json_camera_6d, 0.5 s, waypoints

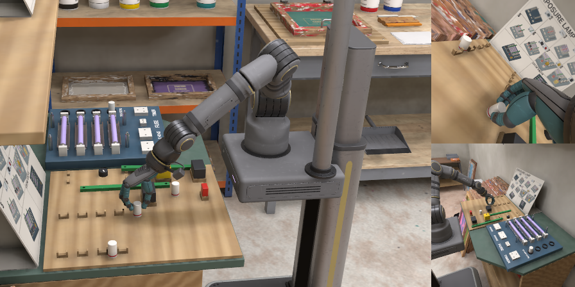R -200 157 1689, -5 89 46, -98 3 -18, 19, tips 13 22 104, 18 53 105, 4 54 105. Base. Camera 969, 5 -89 -46
{"arm": {"position": [-0.200, 0.157, 1.689], "rotation": [0.171, 0.464, -0.869, -0.984, 0.033, -0.176], "gripper": 0.019, "thumb": [0.013, 0.022, 0.104], "index": [0.018, 0.053, 0.105], "middle": [0.004, 0.054, 0.105]}, "base": [0.000, 0.000, 0.000]}

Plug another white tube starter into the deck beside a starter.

{"arm": {"position": [-0.200, 0.135, 1.681], "rotation": [0.179, 0.464, -0.867, -0.982, 0.037, -0.184], "gripper": 0.001, "thumb": [0.013, 0.031, 0.103], "index": [0.017, 0.047, 0.103], "middle": [0.004, 0.051, 0.105]}, "base": [0.000, 0.000, 0.000]}
